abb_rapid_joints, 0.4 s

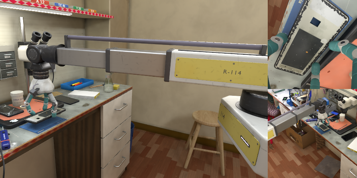R joints 12 180 180 -1 -88 7, 839 -176 49, 3 -2 -100, 94 -33 4, 72, tips 0 -57 146, 30 25 146, -27 24 145. Torso joints 555. Camera 398 580 391, 7 -96 -28, -100 -9 4
MoveAbsJ [12.3,179.6,179.6,-0.8,-87.8,7.0], vmax, fine, tool0;
g_MoveTo 72.3;
Set_thumb [0.0,-56.8,146.4];
Set_index [30.5,25.2,145.8];
Set_middle [-26.9,24.1,145.2];
Set_torso [554.8];

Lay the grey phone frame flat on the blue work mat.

MoveAbsJ [11.3,180.2,180.2,-0.6,-87.3,8.1], vmax, fine, tool0;
g_MoveTo 57.3;
Set_thumb [0.0,-35.7,144.7];
Set_index [25.0,7.8,142.7];
Set_middle [-24.9,10.2,143.3];
